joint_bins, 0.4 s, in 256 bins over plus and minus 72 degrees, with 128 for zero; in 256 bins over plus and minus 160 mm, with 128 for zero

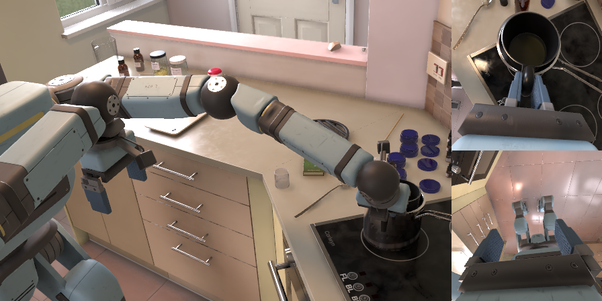R joints 104 15 -80 107 -73 98 -85, 433 23 342, 0 0 -100, 0 -100 0, 94. L joints 94 14 -117 36 78 -92 112, 840 369 156, 0 61 -79, 100 0 0, 19. Torso joints 338. Camera 994 -487 833, -46 72 -52, 87 47 -11

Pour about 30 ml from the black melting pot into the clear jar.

128 128 128 128 128 128 128 255 137 130 126 136 122 118 129 0 128
